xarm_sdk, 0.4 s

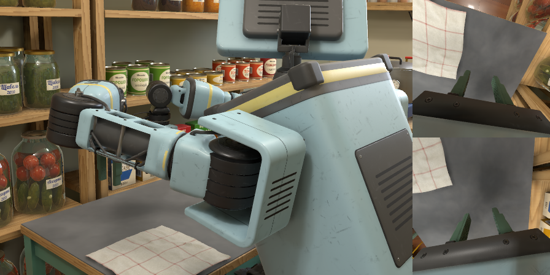R 596 -86 146, 0 0 -100, 100 3 0, 49. L 591 95 147, 1 0 -100, 100 1 1, 49. Base. Camera -387 842 575, 63 -73 -25, -75 -66 3
right.set_servo_cartesian([595.5, -85.6, 146.2, 179.8, -0.3, 91.4])
right.set_gripper_position(380)
left.set_servo_cartesian([590.6, 95.4, 147.4, 179.5, 0.0, 90.8])
left.set_gripper_position(379)
base.move(0.0, 0.0, 0.0)

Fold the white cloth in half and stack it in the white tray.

right.set_servo_cartesian([595.5, -85.5, 146.2, 179.8, -0.3, 91.4])
left.set_servo_cartesian([590.7, 95.5, 147.3, 179.5, 0.0, 90.8])
base.move(-5.4, 45.2, 0.1)
